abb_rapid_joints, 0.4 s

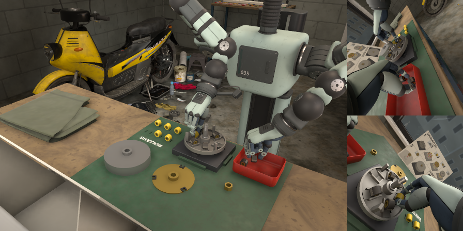R joints 133 6 57 115 62 17 15, 507 -30 66, 17 -2 -98, 98 0 17, 7, tips 13 25 104, 13 52 105, 5 37 53, -9 36 47. L joints 137 42 32 114 17 -19 -79, 470 147 33, 0 -1 -100, -43 91 -1, 10, tips 13 -24 105, 14 -55 106, 5 -38 53, -9 -36 47. Torso joints 630. Base. Camera 1122 312 519, -72 -49 -49, -57 82 1
T_ROB_R: MoveAbsJ [133.0,6.1,57.3,114.8,61.6,17.0,15.1], vmax, fine, tool0;
T_ROB_R: g_MoveTo 6.5;
T_ROB_R: Set_thumb [12.9,25.1,104.3];
T_ROB_R: Set_index [13.1,51.8,105.1];
T_ROB_R: Set_middle [5.4,36.7,53.1];
T_ROB_R: Set_ring [-8.6,35.9,47.1];
T_ROB_L: MoveAbsJ [136.9,42.3,32.5,114.1,16.8,-19.3,-79.4], vmax, fine, tool0;
T_ROB_L: g_MoveTo 9.7;
T_ROB_L: Set_thumb [13.5,-24.0,104.6];
T_ROB_L: Set_index [14.1,-54.7,105.6];
T_ROB_L: Set_middle [5.5,-37.8,52.7];
T_ROB_L: Set_ring [-8.6,-36.1,46.8];
Set_torso [630.4];
Set_base [0.0,0.0,0.0];

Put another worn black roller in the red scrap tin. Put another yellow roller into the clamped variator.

T_ROB_R: MoveAbsJ [134.0,6.9,57.8,115.0,61.4,16.0,14.0], vmax, fine, tool0;
T_ROB_R: g_MoveTo 10.6;
T_ROB_R: Set_thumb [13.0,22.5,104.3];
T_ROB_R: Set_index [13.1,55.7,105.0];
T_ROB_R: Set_middle [5.4,35.7,57.1];
T_ROB_R: Set_ring [-8.6,34.9,51.1];
T_ROB_L: MoveAbsJ [146.3,42.3,36.4,113.3,22.8,-26.7,-73.9], vmax, fine, tool0;
T_ROB_L: g_MoveTo 13.9;
T_ROB_L: Set_thumb [12.5,-21.0,104.6];
T_ROB_L: Set_index [13.1,-58.9,105.9];
T_ROB_L: Set_middle [5.5,-35.9,60.9];
T_ROB_L: Set_ring [-8.6,-33.3,54.7];
Set_torso [631.2];
Set_base [0.0,0.1,0.0];
